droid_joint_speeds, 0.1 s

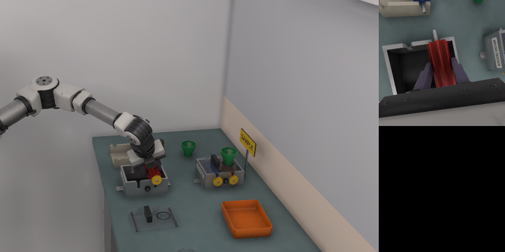R joints -56 105 96 99 107 91 -146, 808 162 66, 23 47 -85, 93 13 33, 41. Torso joints 584. Base. Camera 690 -1230 856, 15 90 -41, 99 -14 6

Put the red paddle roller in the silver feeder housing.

[0.02, -0.10, 0.11, 0.01, 0.11, -0.07, -0.07, 0.76, 0.000, 0.000, 0.000, 0.00]
